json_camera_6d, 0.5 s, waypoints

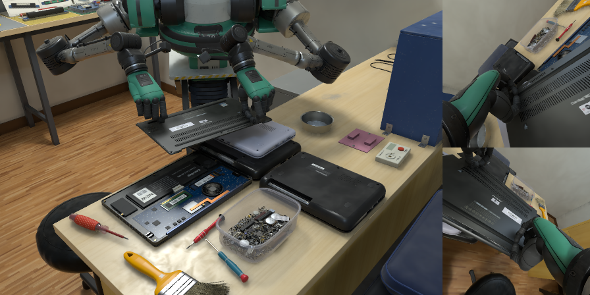R -171 -66 1058, 3 87 50, 54 40 -74, 0, tips 18 36 107, 20 53 108, 6 46 62, -10 43 56, -22 42 51. L 82 -67 1043, 3 87 49, -54 -39 74, 0, tips 17 -37 106, 20 -54 108, 6 -45 62, -10 -42 56, -22 -42 51. Base. Camera 584, -2 -86 -51
{"right": {"position": [-0.171, -0.066, 1.058], "rotation": [0.840, -0.291, 0.457, 0.541, 0.402, -0.739], "gripper": 0.000, "thumb": [0.018, 0.036, 0.107], "index": [0.020, 0.053, 0.108], "middle": [0.006, 0.046, 0.062], "ring": [-0.010, 0.043, 0.056], "little": [-0.022, 0.042, 0.051]}, "left": {"position": [0.082, -0.067, 1.043], "rotation": [-0.838, 0.289, -0.463, -0.545, -0.394, 0.740], "gripper": 0.000, "thumb": [0.017, -0.037, 0.106], "index": [0.020, -0.054, 0.108], "middle": [0.006, -0.045, 0.062], "ring": [-0.010, -0.042, 0.056], "little": [-0.022, -0.042, 0.051]}, "base": [0.000, 0.000, 0.000]}

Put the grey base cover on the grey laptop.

{"right": {"position": [-0.168, -0.065, 1.059], "rotation": [0.843, -0.293, 0.450, 0.536, 0.407, -0.739], "gripper": 0.000, "thumb": [0.021, 0.048, 0.100], "index": [0.021, 0.043, 0.101], "middle": [0.006, 0.045, 0.063], "ring": [-0.010, 0.043, 0.056], "little": [-0.022, 0.042, 0.051]}, "left": {"position": [0.081, -0.066, 1.044], "rotation": [-0.843, 0.284, -0.457, -0.538, -0.400, 0.742], "gripper": 0.000, "thumb": [0.019, -0.047, 0.100], "index": [0.021, -0.043, 0.101], "middle": [0.006, -0.044, 0.063], "ring": [-0.010, -0.043, 0.055], "little": [-0.021, -0.042, 0.051]}, "base": [0.001, 0.000, -0.015]}
